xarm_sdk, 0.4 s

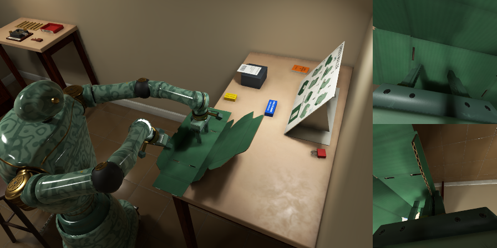R 517 96 50, 37 33 -87, -88 42 -22, 3. L 667 175 24, 0 -1 -100, -45 -89 1, 65. Base. Camera 750 -723 983, -12 71 -69, 99 5 -12
right.set_servo_cartesian([517.3, 95.7, 49.6, -166.0, 26.5, -109.1])
right.set_gripper_position(21)
left.set_servo_cartesian([666.7, 175.2, 23.9, 179.7, -0.4, -26.6])
left.set_gripper_position(501)
base.move(0.0, 0.0, 0.0)

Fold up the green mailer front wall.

right.set_servo_cartesian([546.2, 82.6, 45.0, -194.6, 26.5, -122.0])
right.set_gripper_position(0)
left.set_servo_cartesian([674.1, 173.0, 21.8, 179.7, -0.4, -26.1])
base.move(0.0, 0.1, 0.0)
